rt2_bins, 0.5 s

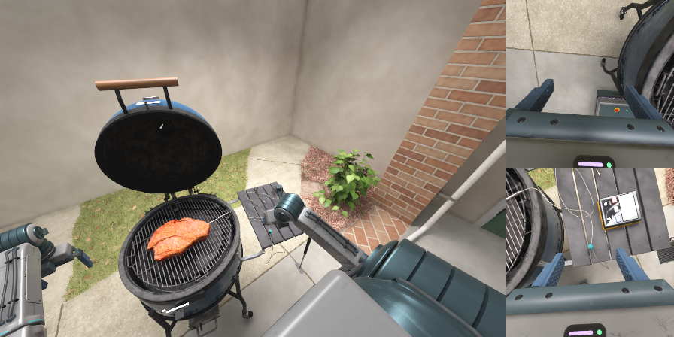R 444 -379 144, 43 -16 -89, -34 -94 0, 80. L 713 335 86, 0 0 -100, 0 -100 0, 110. Camera 127 -50 730, 67 -46 -58, -56 -83 0

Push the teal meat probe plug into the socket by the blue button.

0 128 128 93 128 128 128 70 128 128 93 128 128 128 0
